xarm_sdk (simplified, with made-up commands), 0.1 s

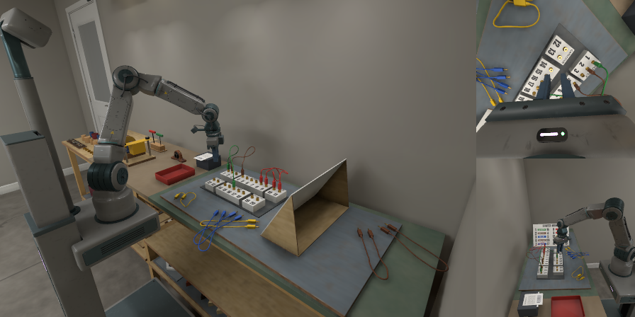R 509 -109 200, 13 8 -99, 78 61 15, 20. Base. Camera -227 -967 629, 67 65 -36, 68 -73 -4
arm.set_servo_cartesian([508.9, -108.8, 200.1, 171.4, 0.9, 128.0])
arm.set_gripper_position(154)
base.move(0.0, 0.0, 0.0)

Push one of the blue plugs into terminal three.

arm.set_servo_cartesian([486.4, -129.6, 192.0, 173.4, -2.6, 119.0])
